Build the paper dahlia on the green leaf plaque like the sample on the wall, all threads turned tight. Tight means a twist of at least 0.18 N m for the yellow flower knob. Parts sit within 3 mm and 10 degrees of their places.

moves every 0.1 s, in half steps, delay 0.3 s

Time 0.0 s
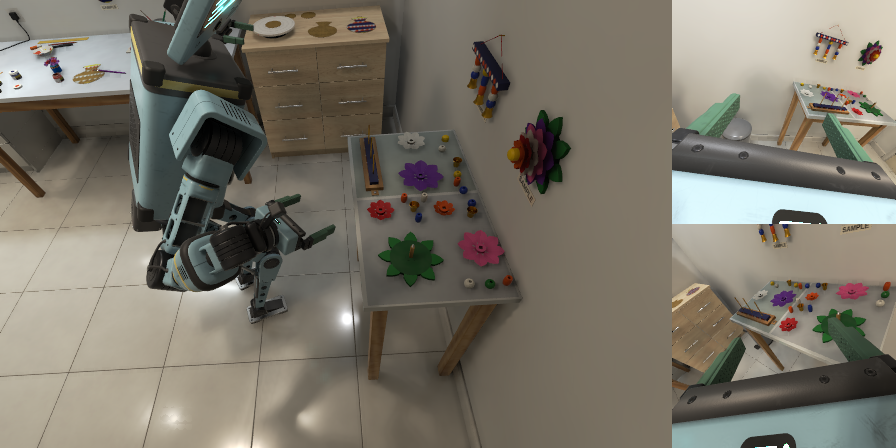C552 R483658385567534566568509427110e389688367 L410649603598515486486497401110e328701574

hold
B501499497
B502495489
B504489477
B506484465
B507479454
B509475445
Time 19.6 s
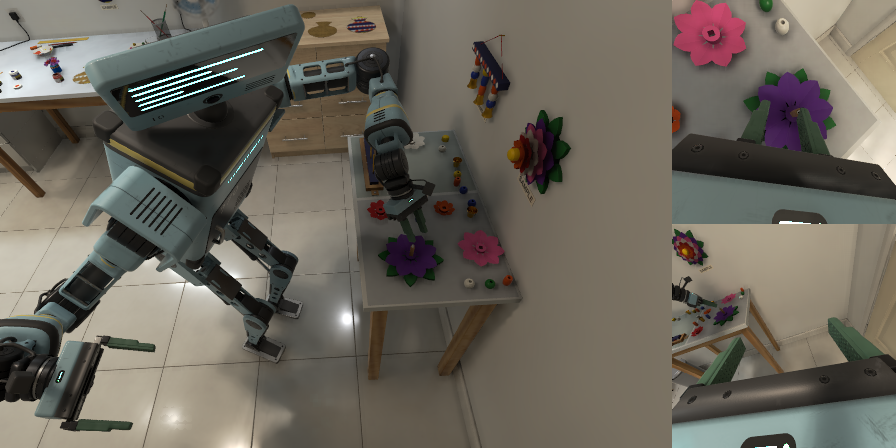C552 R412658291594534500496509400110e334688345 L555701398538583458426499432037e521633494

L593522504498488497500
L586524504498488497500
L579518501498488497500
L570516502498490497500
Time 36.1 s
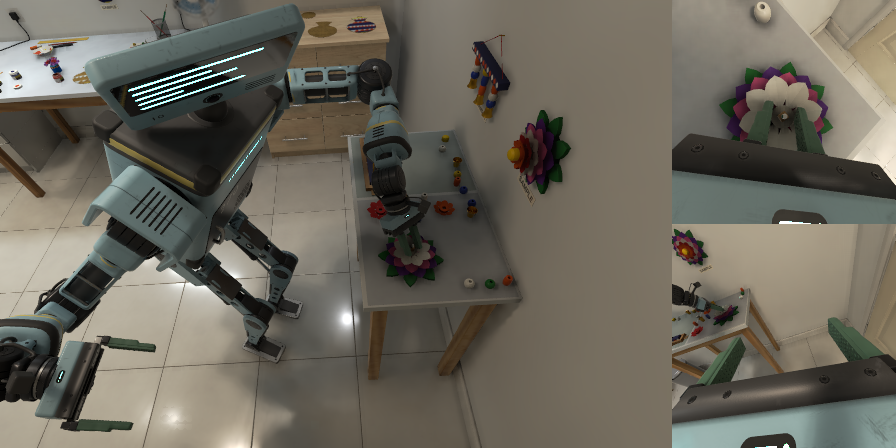C552 R412658291594535500496509400110e334688345 L546711392533584456421499438029e521638488

L500502500500498500508
hold
L500502500500500500500
hold
hold
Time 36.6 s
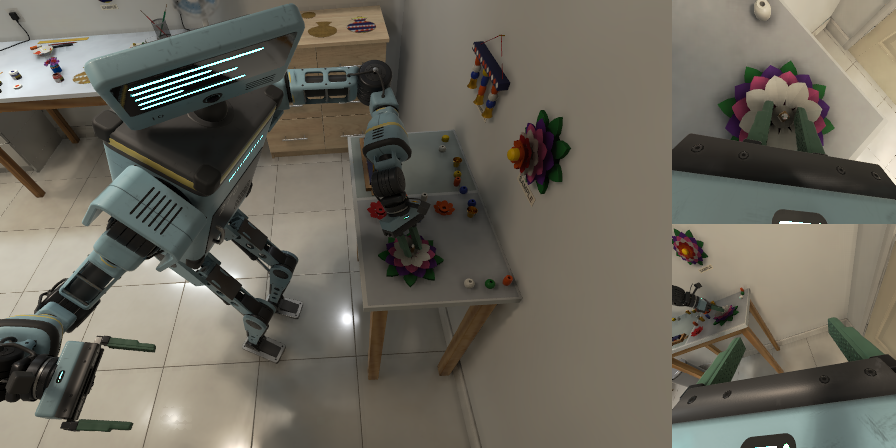C552 R412658291594535500496509400110e334688345 L546711392534583457422500438037e521638488

hold
L495486508
L488470518
L480454527500498500500e496468534
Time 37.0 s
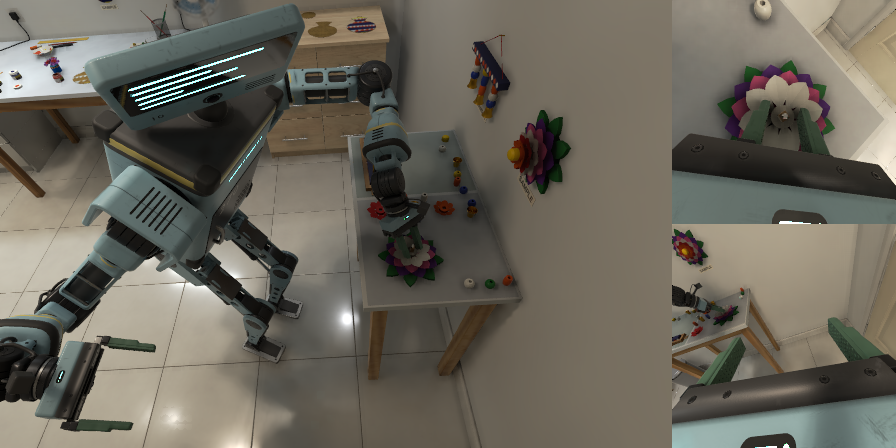C552 R412658291594535500496509400110e334688345 L546711392534583456422500438037e521638488

L474450541500496500500e492464543
L467470564501486502500e488478555
L463494583501478502500e484496567
L463514590502472503500e482510569
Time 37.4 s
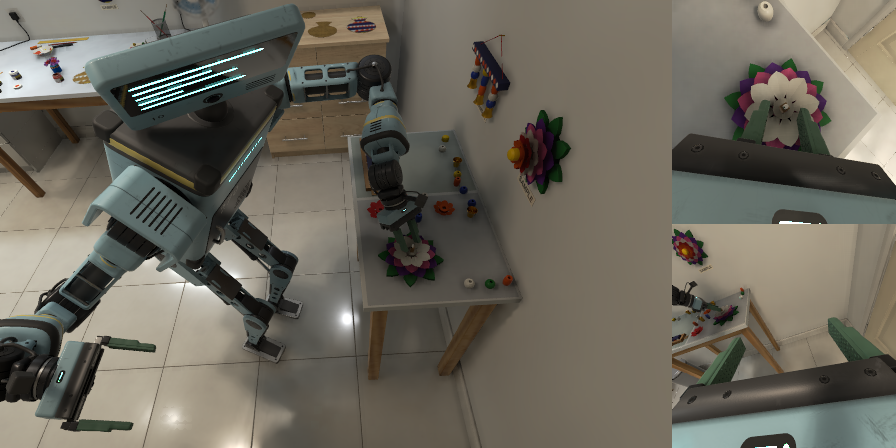C552 R412658291594535500496509400110e334688345 L543704396534583457422499437037e521633495

L466520591502470503500e480516565
L467524585503472501500e480516561
L468522580503474501500e479514552
L473520572502476503500e478514547
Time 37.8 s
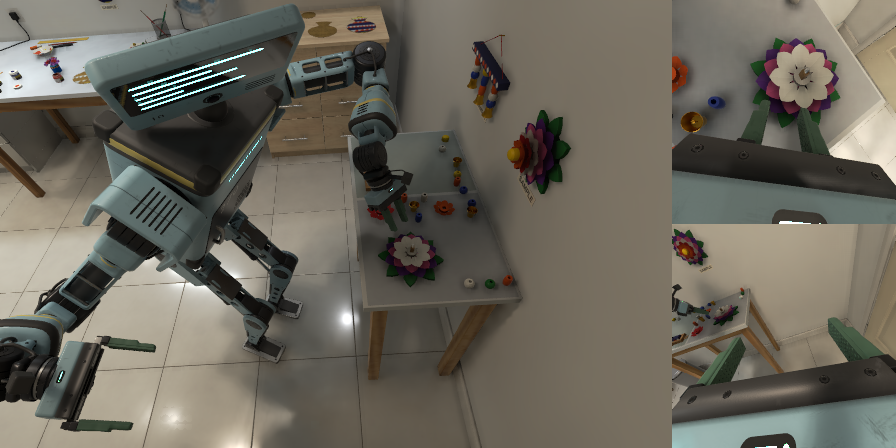C552 R412658291594534500496509400110e334688345 L536703414540584464434499425037e517634509

L477520565502478503500e479514542
L480518551501482502500e483512530
L485514536501488502500
L491510523503492501500
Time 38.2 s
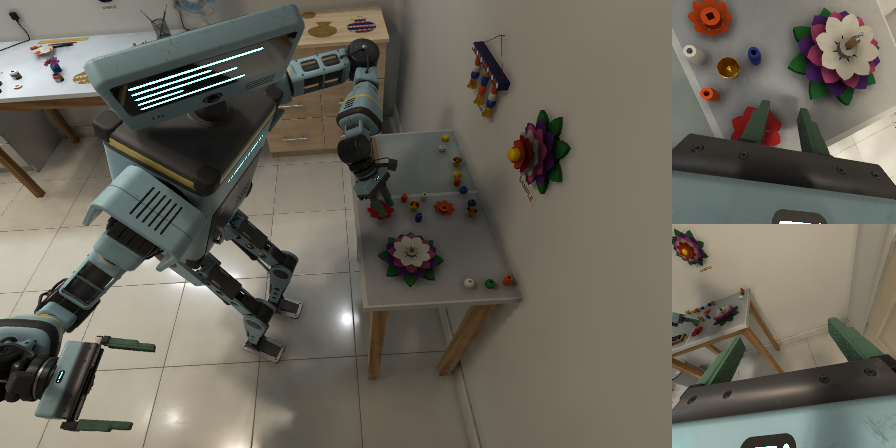C552 R412658291594534500496509400110e334688345 L530707429545585472448499415037e513636518

L495506515
L497502507500498500500
hold
hold
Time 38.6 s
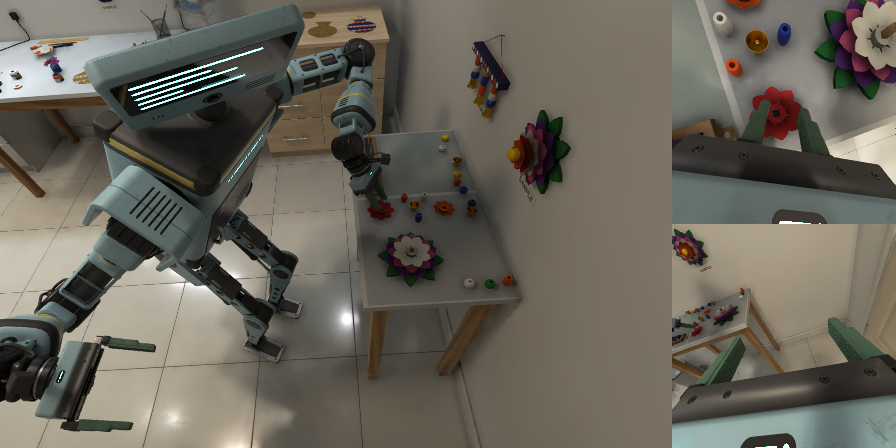C552 R412658291594535500496509400110e334688345 L527711438547586478457500410037e511639523

hold
L506514498
L512528500
L510532501
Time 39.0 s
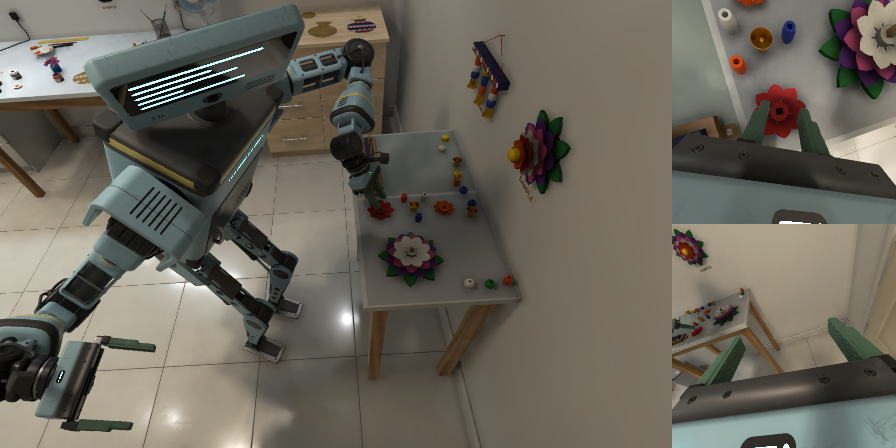C552 R412658291594535500496509400110e334688345 L527711439547586478457500410037e510639523

L506526501
L500520500
L502516499
L500510500
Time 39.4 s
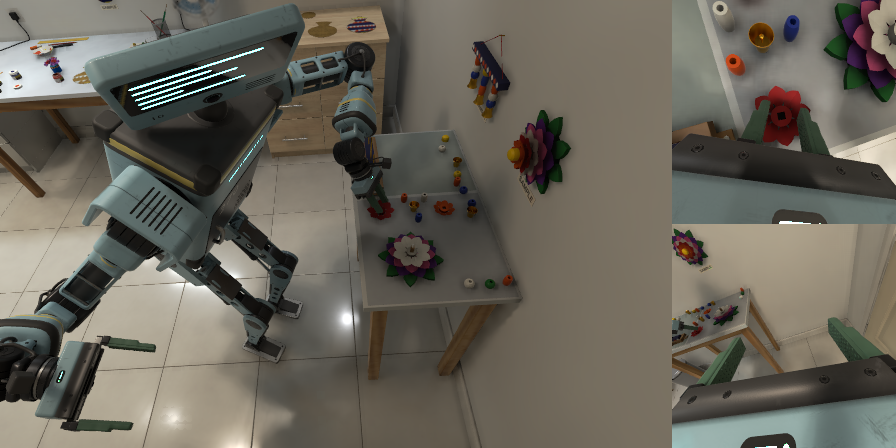C552 R412658291594535500496509400110e334688345 L529717439546586478457500410037e511642523

L500506500
hold
L500502500
L500500500500500500490
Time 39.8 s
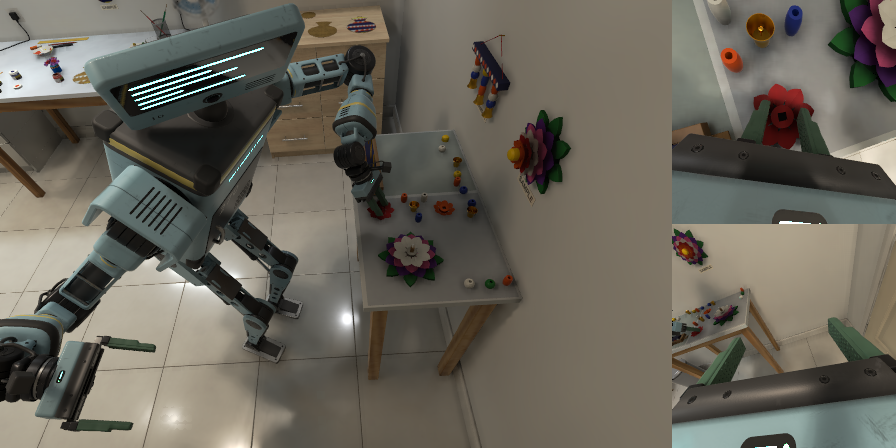C552 R412658291594535500496509400110e334688345 L529719439546586478457500410037e511643522

hold
hold
hold
hold
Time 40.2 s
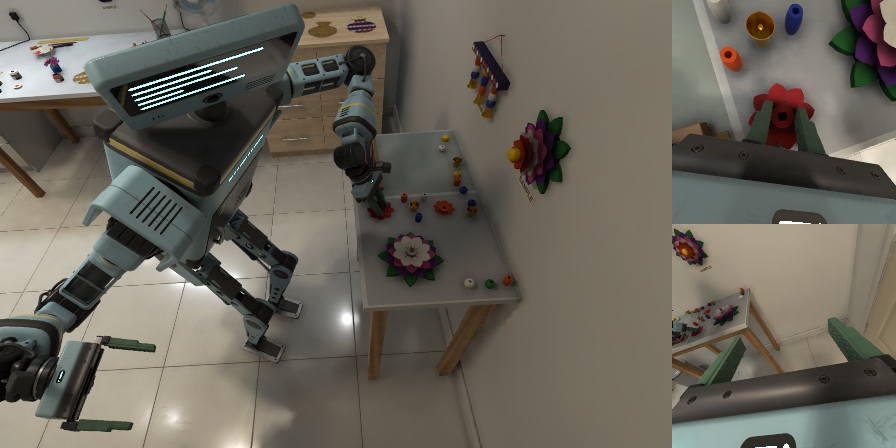C552 R412658291594535500496509400110e334688345 L529719439546586478457500410029e511644522

hold
L500482500e501484502
L501464497e501474502
L506448484e506470491
L516442466e515466476
L527452438500504500500
L535464418
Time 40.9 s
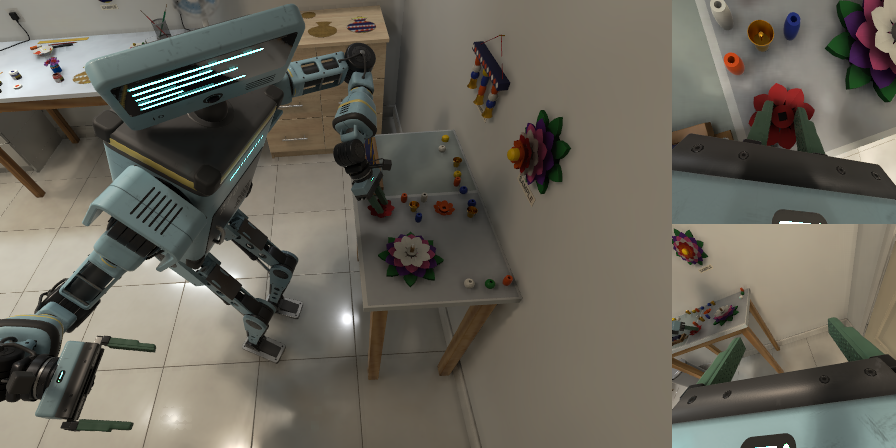C552 R412658291594534500496509400110e334688345 L529714438547586478457500410029e511639522

L539472409500504500500
L540474407500504500500e529482415
L538476411500504500500
L536478415500504500500
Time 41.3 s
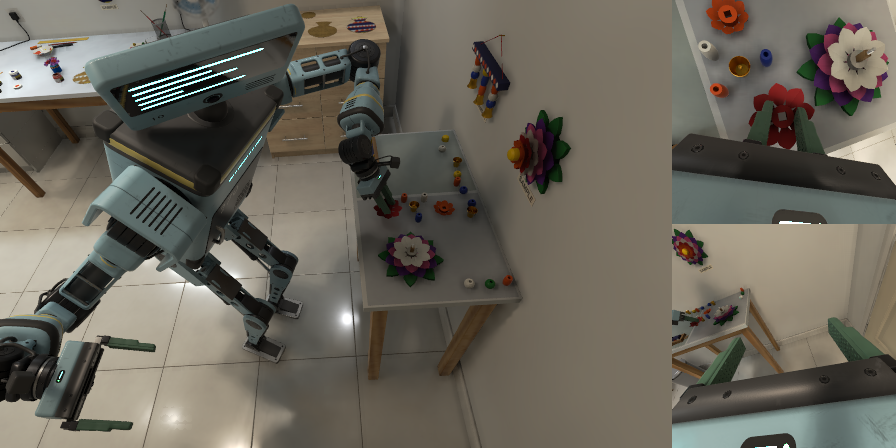C552 R412658291594535500496509400110e334688345 L535704424546586477456500410029e517635508

L532486425500504500500
L528490432500504500500
L523496447
L517502460499502498500e503498460
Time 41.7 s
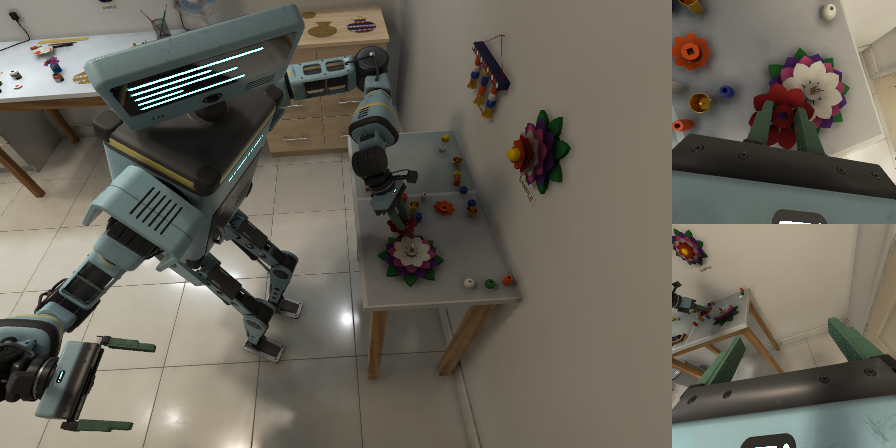C552 R412658291594535500496509400110e334688345 L543699405545586476453500412029e521633491

L512504474
L506502484
hold
hold
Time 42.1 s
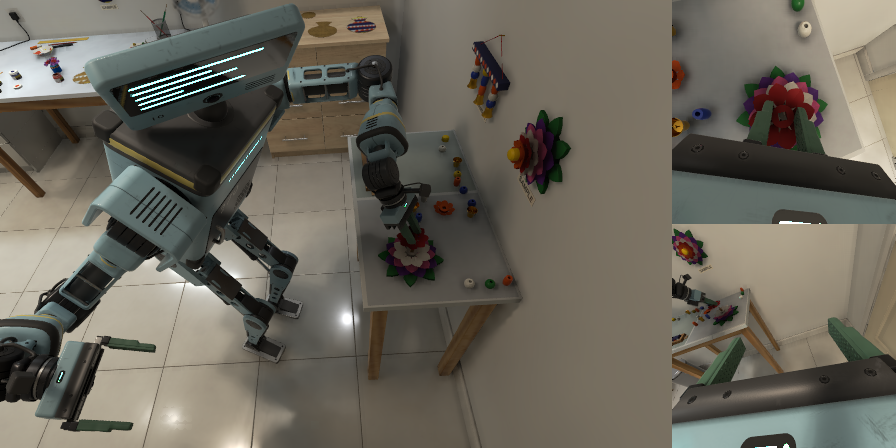C552 R412658291594535500496509400110e334688345 L547699394545586475451500413029e522632482

hold
hold
L497512499
L496522498
L496528498497500499500
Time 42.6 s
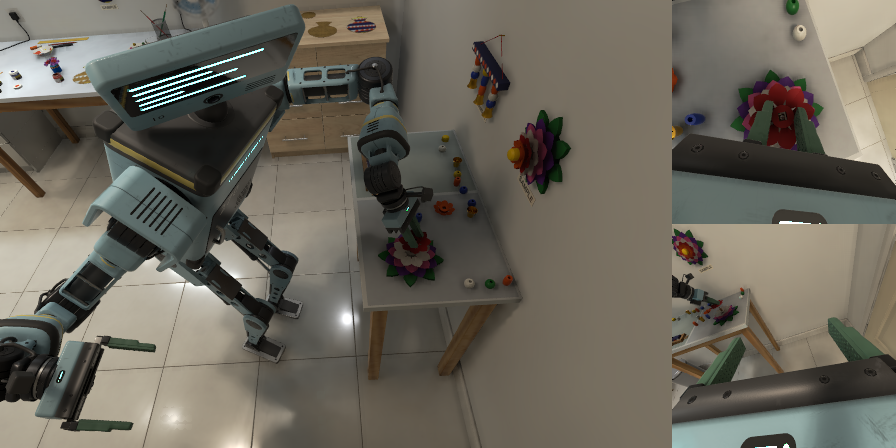C552 R412658291594535500496509400110e334688345 L547699393545586475451500413029e522633481

L499526498
L500526500500500500500
L500526500
L500520500
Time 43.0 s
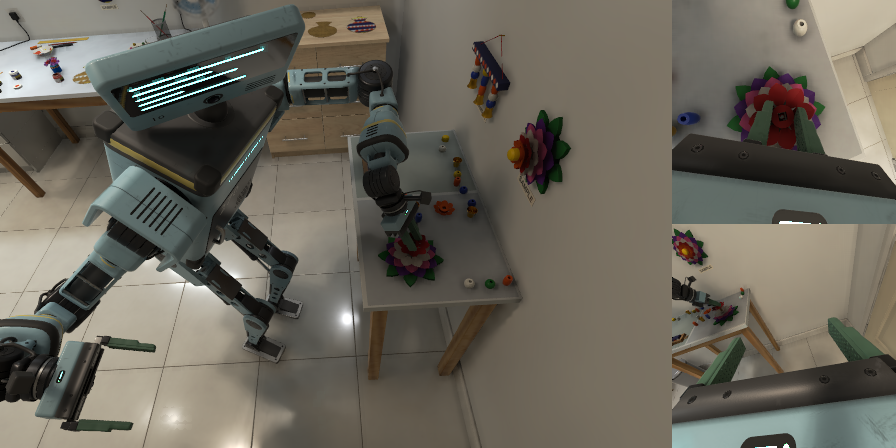C552 R412658291594535500496509400110e334688345 L547703392545585474451499413029e522635481

L500512500
L500506500
hold
hold
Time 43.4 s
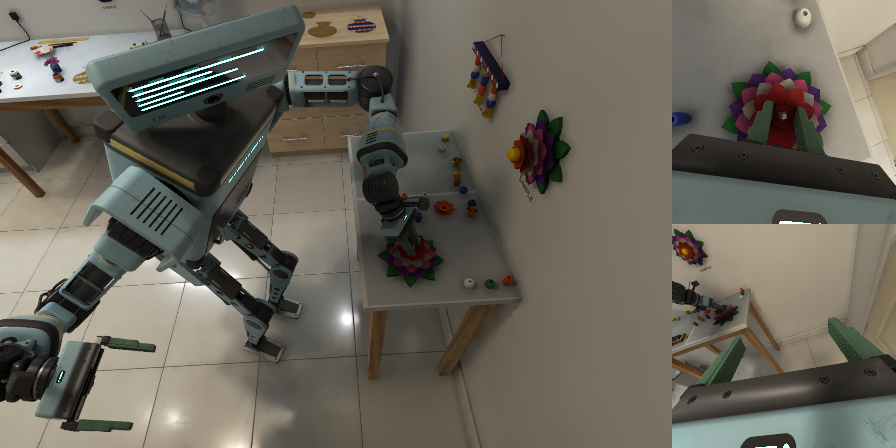C552 R412658291594535500496509400110e334688345 L547708392545585474451499413029e522638480

L500504500500500500508
hold
hold
hold
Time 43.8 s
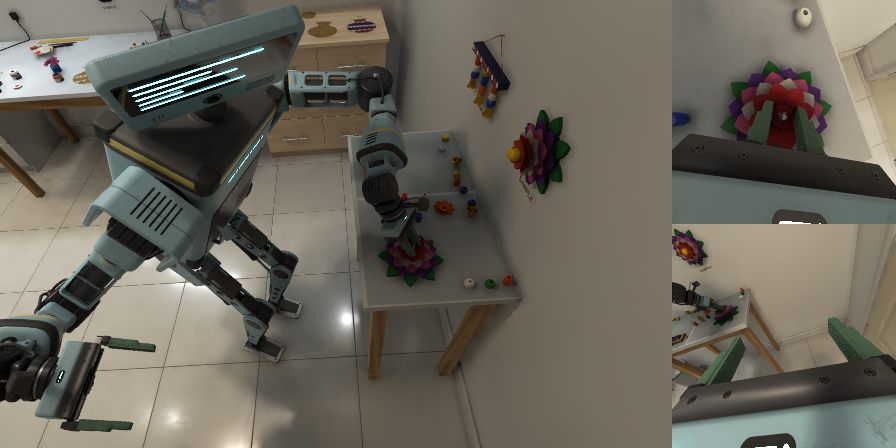C552 R412658291594535500496509400110e334688345 L547709392546585474451499413032e522639480

hold
hold
L492488505
L483470511
L479450523500502500500e498466527
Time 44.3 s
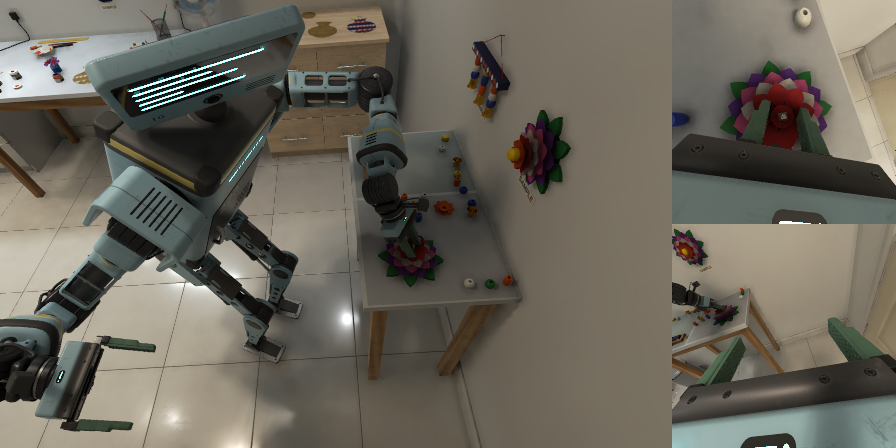C552 R412658291594535500496509400110e334688345 L547709392546585474451499413037e522639480

L483446537e497460543
L512470556500504500500e493478564
L544502569499508498500e490498573
L561518577499508498500
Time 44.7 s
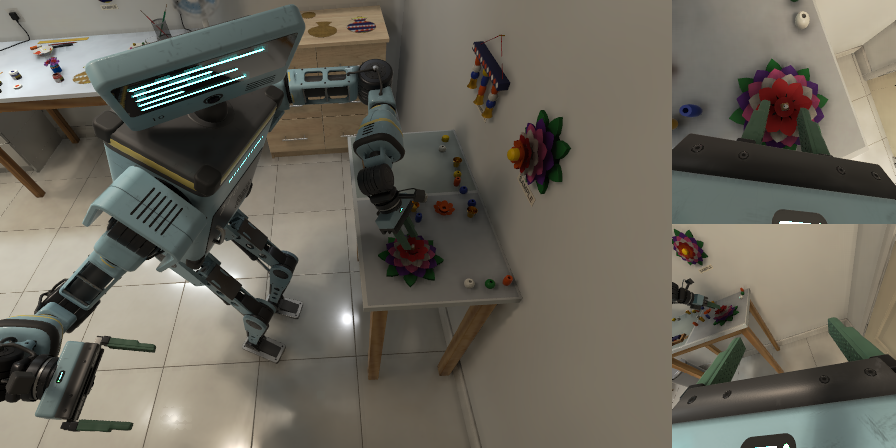C552 R412658291594534500496509400110e334688345 L543700397545585474451499413037e522633486

L564520578499508498500
L563522576499508498500
L562520574499508498500e482506554
L560522571499508498500
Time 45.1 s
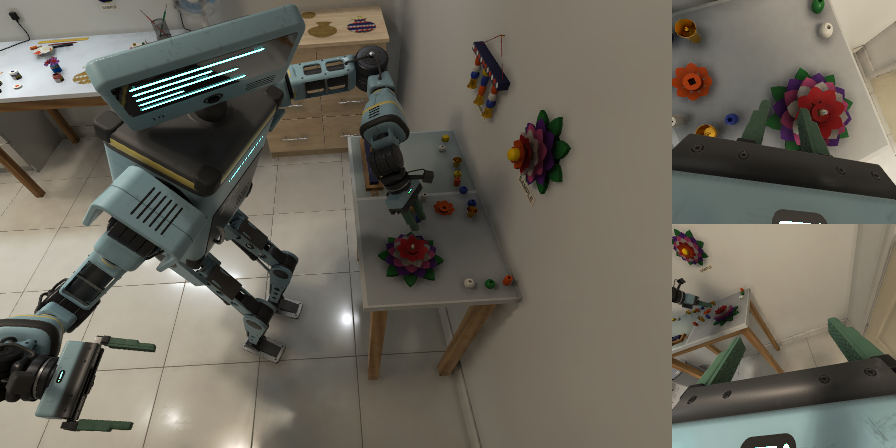C552 R412658291594534500496509400110e334688345 L555702413545584470446499416037e519634502

L558520567501508497500
L551520560501508497500
L544518553499506498500
L534516542499504498500
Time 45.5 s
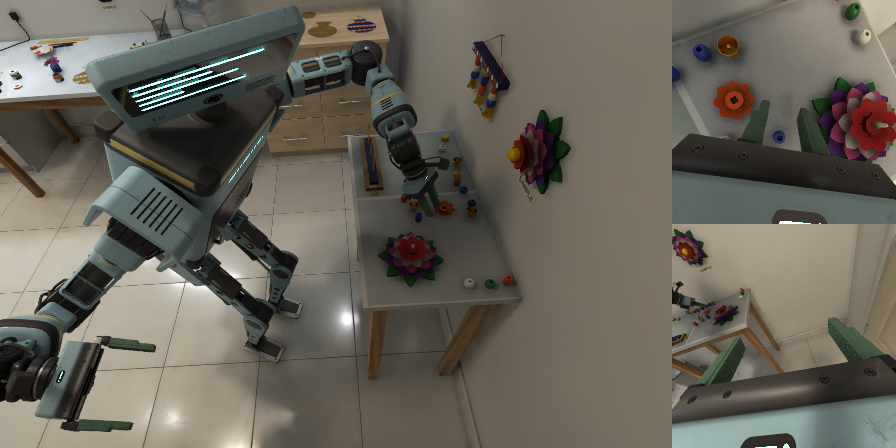C552 R412658291594534500496509400110e334688345 L568706428544584467441500420037e515636513

L527514530e493500512
L517510520500502500500
L509504511
L503504505500500500500
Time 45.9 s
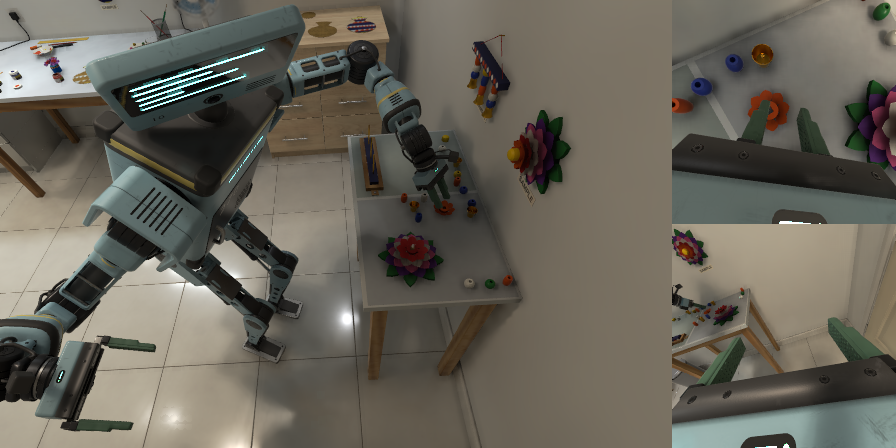C552 R412658291594535500496509400110e334688345 L575710436544583465438500422037e514638517

hold
hold
hold
L504512500
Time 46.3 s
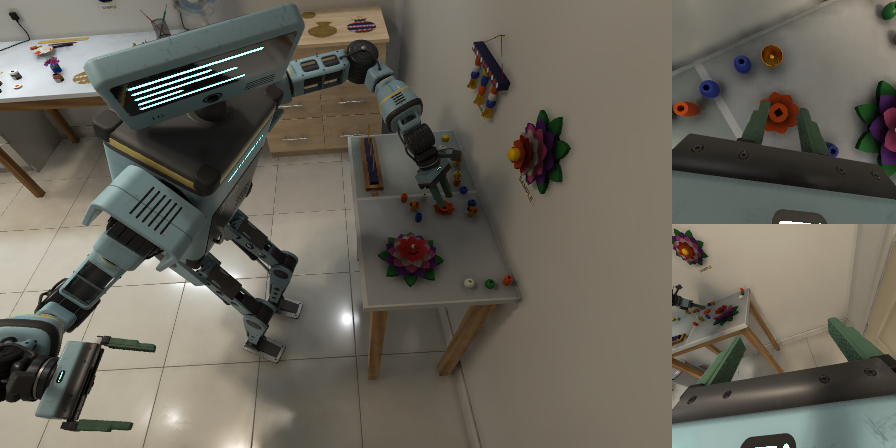C552 R412658291594535500496509400110e334688345 L577711439544583465437500422037e513637518

L509526499
L509532499
L506526498
L503518501
L500514500
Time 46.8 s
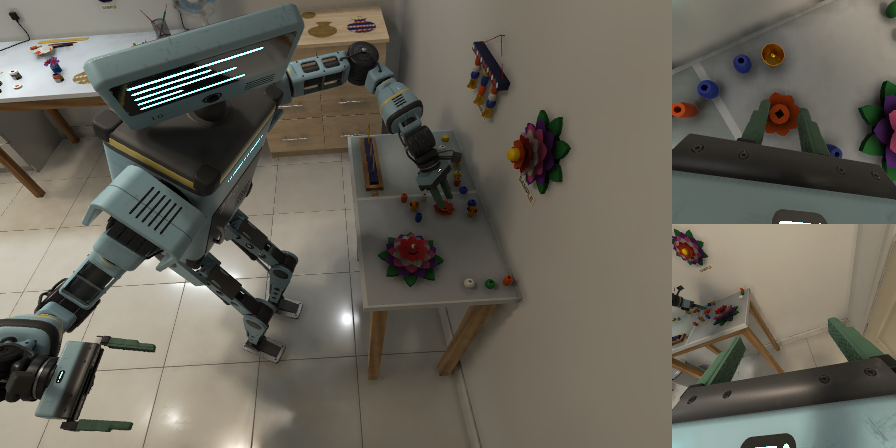C552 R412658291594535500496509400110e334688345 L578714438544583465437500422037e514640516

L500510500
L502506499
hold
L500502500
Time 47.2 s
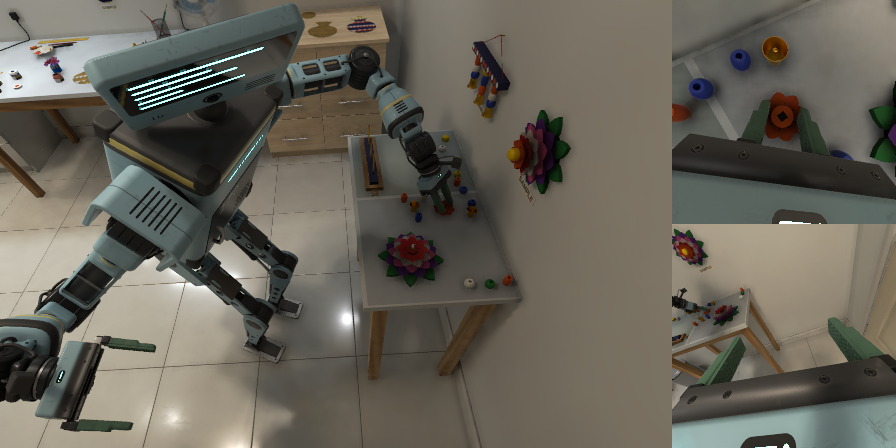C552 R412658291594535500496509400110e334688345 L579718438544583465437500422037e514642516

L498502501500500500490
hold
L500500500
hold
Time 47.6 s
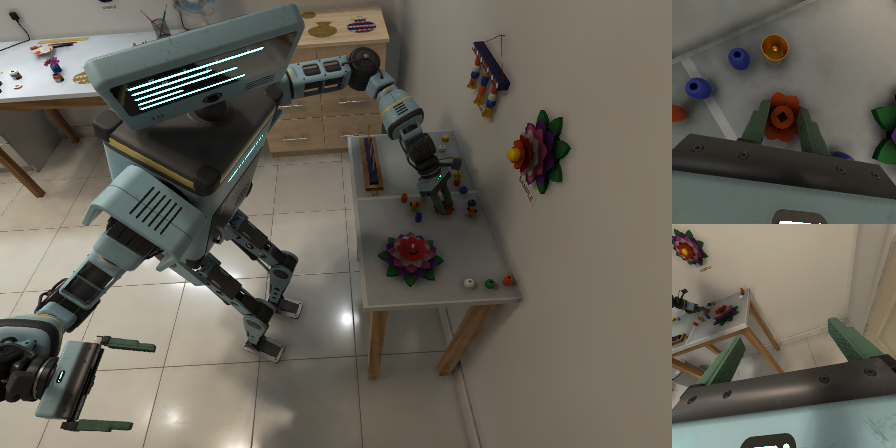C552 R412658291594535500496509400110e334688345 L579719438544583465437500422037e514642515

hold
hold
L500480500
L498460497
L487444480500502500500e499470503
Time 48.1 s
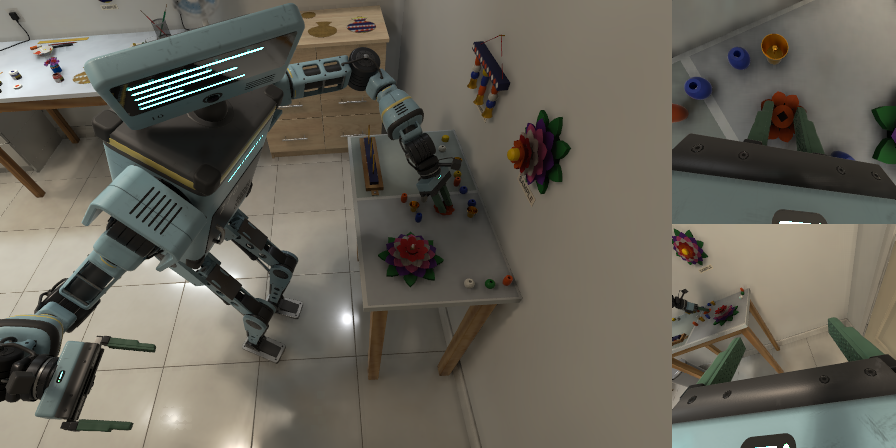C552 R412658291594535500496509400110e334688345 L579719438544583465437500422029e514642515

L471444459500506500500e505468492
L455452434500510500500e510476479
L442468418500512500500e514484467
L440472410500512500500e518486455
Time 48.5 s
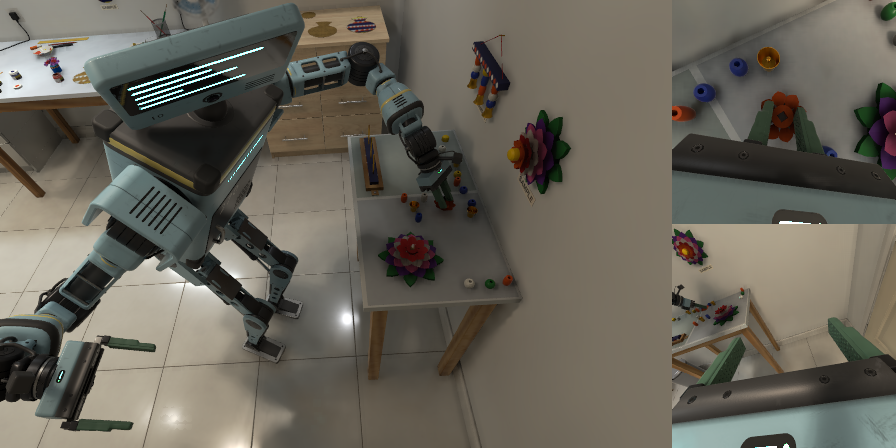C552 R412658291594535500496509400110e334688345 L576708434543583464436500423028e514636516

L440474410500512500500e517486453
L441478412500514500500e517490449
L442476414500514500500e516492447
L446486423501512502500e514494448
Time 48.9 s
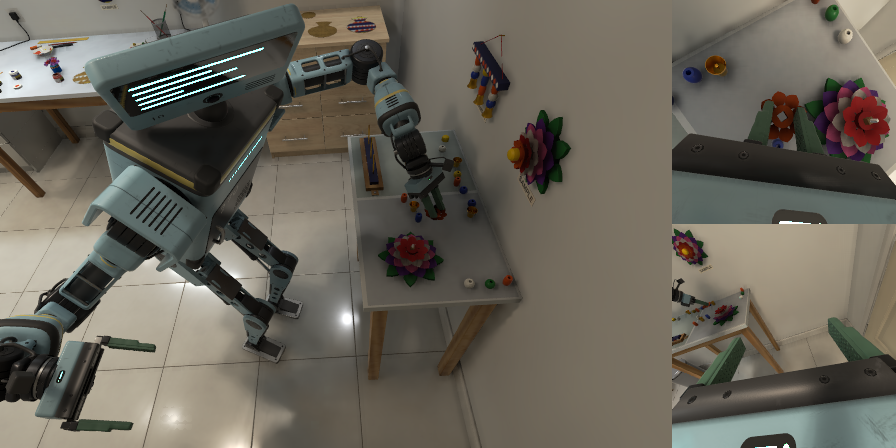C552 R412658291594535500496509400110e334688345 L563702416540583461429500429028e517633507

L452490429500510500500e511494447
L463494443500508500500e508496457
L472500456498506501500e506502468
L481508474e504504476
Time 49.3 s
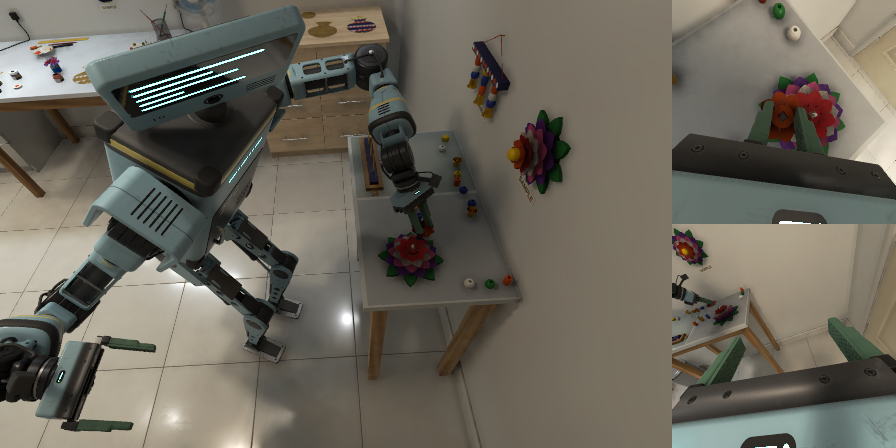C552 R412658291594535500496509400110e334688345 L551698399536583457423501436028e520632496

L489504486500502500500
L496502493
L499502498
hold
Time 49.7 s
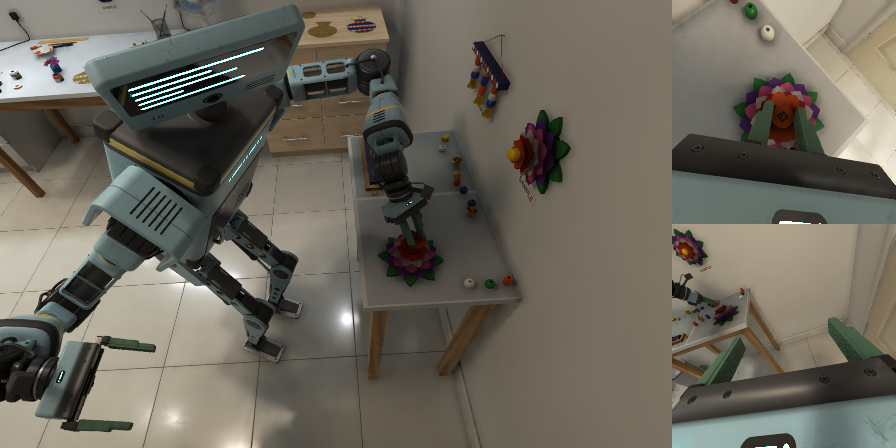C552 R412658291594535500496509400110e334688345 L547699392535583456421500438028e521632491

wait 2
L499512498
L498524497497500499500
L497530499
L500526500
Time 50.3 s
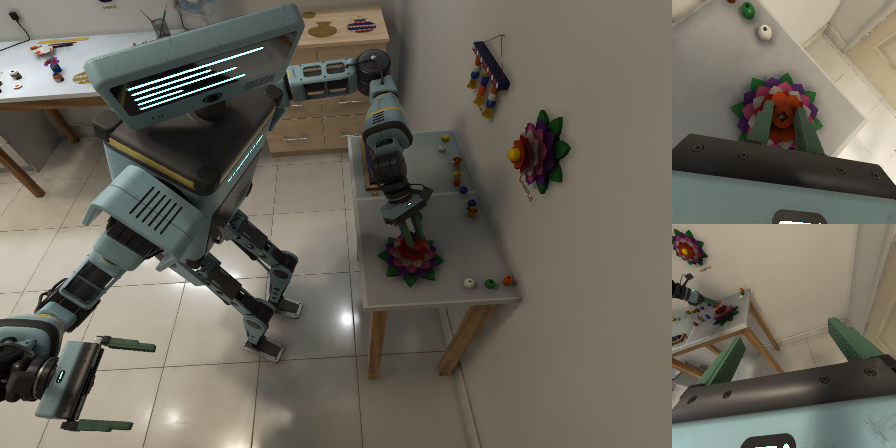C552 R412658291594535500496509400110e334688345 L547699392535583456421500438028e521632490

L500520500
L500514500
L500508500
hold
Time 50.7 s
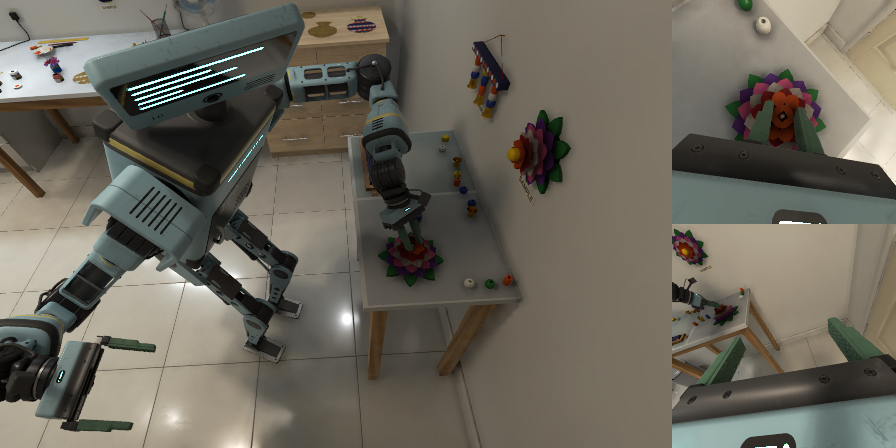C552 R412658291594535500496509400110e334688345 L546705392535582455421500438028e521636490

hold
L500502500500500500509
hold
hold
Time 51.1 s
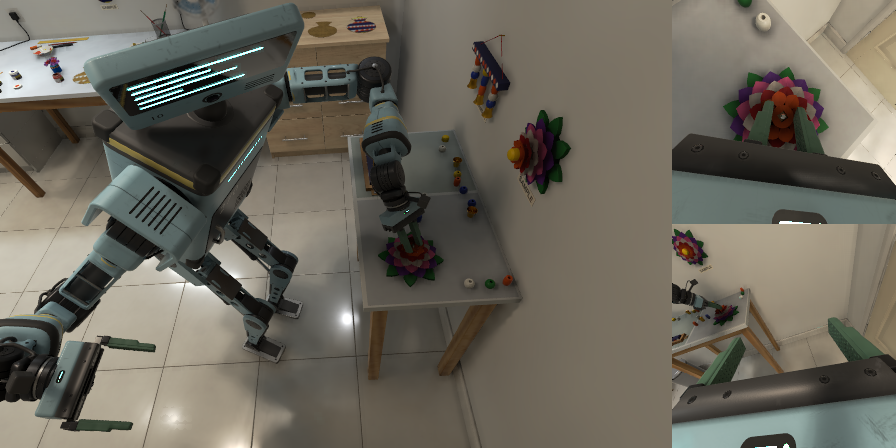C552 R412658291594535500496509400110e334688345 L546706392535582455421500438028e521637490

hold
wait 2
R518506498498498501496 L494486509
R540514496499494503489 L487468520
R563522495498490504500 L484450539500496500500e493464540
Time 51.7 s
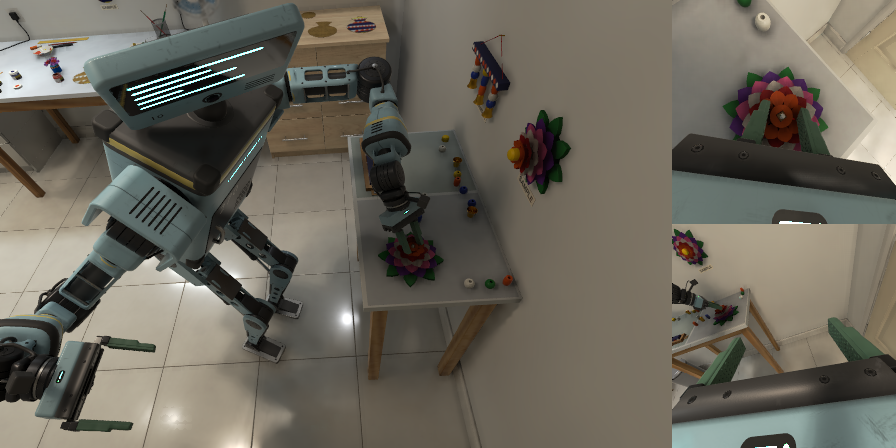C552 R412658291594535500496509400110e334688345 L546706392535582455421500438037e521637490

R579530494496488505491 L486448556501492502500
R592534495496488505500 L507466577500486500500
R600536497496486505492 L530492595500480500500
R604538502494486506500 L541510604500476500500e473504577
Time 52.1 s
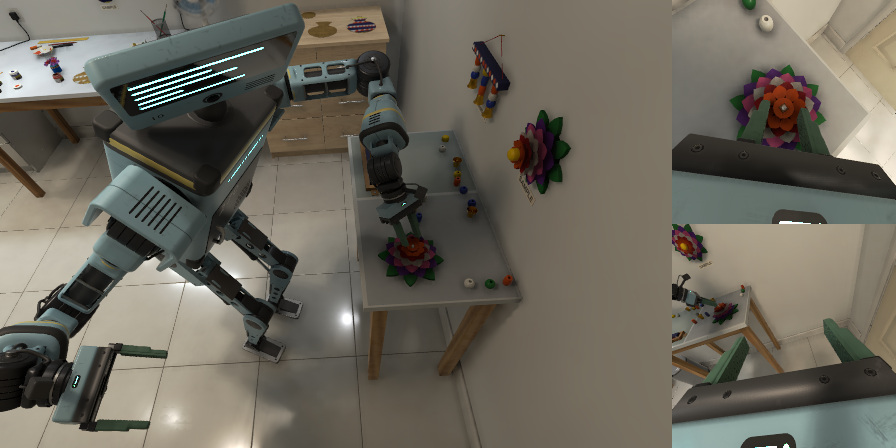C552 R422662290593537504501508400092e336688337 L544698398536582456423500437037e520631498

R605538508495486508491 L544512605500474500500e470502572
R601538516497486507500 L543510603502474499500e470506567
R598538523496486505492 L541514604502474499500e467510564
R599536532494488506500 L541512604500474500500e463510564
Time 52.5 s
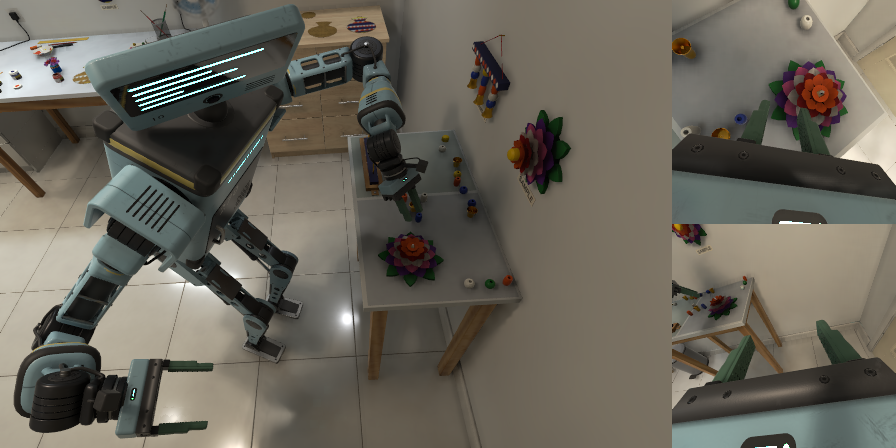C552 R444670290590541513512505401075e343686322 L550697418542582462433500426037e514631515

R599532539494488506492 L544506602499474498503e463504557
R596538545497486507500 L544514605500474500500e465508549
R592538550497486507492 L541512604500476500500e464510547
R585532555496488505500 L541508600500476500500e465508542
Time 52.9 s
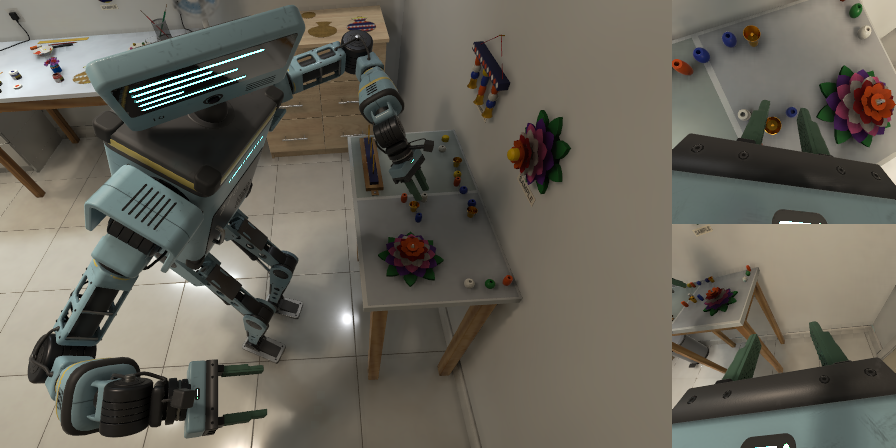C552 R466678295586546521522503402058e353681307 L560699441549582471449500414037e507633528

R579532556496488505493 L538512597502476499500e471506533
R572526556498490504500e572466453 L537508590501478497500
R562530555498490504500e573490470 L533510584500480500500
R560526559498490504492e578528492 L533508584500478500500
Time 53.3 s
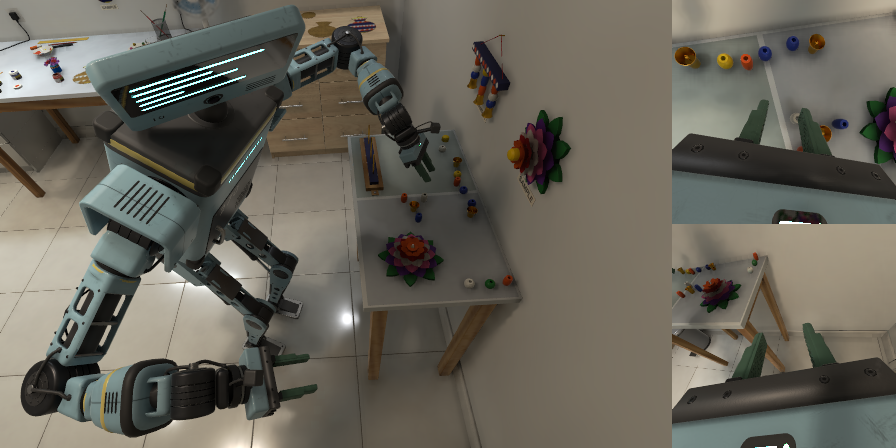C552 R485686306582550528532502405043e366672293 L569701463554582480465500406040e500634538

R563530569496488505500e590560511 L536510593500476500500
R566530581496488505493 L542510602500476500500
R564530588496488505500 L541512604500476500500
R557528589496488505494 L540512603501474497500
